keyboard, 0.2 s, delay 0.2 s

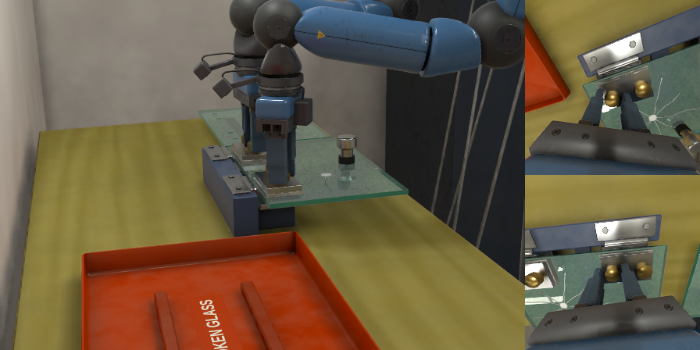R -23 365 1377, 0 100 0, -31 0 95, 33. L 19 364 1192, 0 100 0, 30 0 95, 33. Base. Camera 454, -1 30 96, 100 3 0

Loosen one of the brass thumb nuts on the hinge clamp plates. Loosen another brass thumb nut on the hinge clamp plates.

R> e24 L> e24
